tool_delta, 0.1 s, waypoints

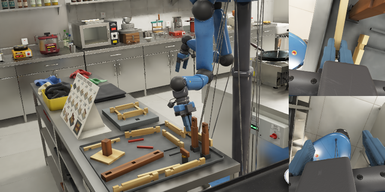R 231 558 2311, -21 97 15, 60 0 80, 94. L 174 638 1412, 19 93 -32, -85 -1 -52, 11. Base. Camera 719, -2 31 95, 100 7 0

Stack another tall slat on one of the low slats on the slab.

R500501500 L476503481502498496489 B500499500
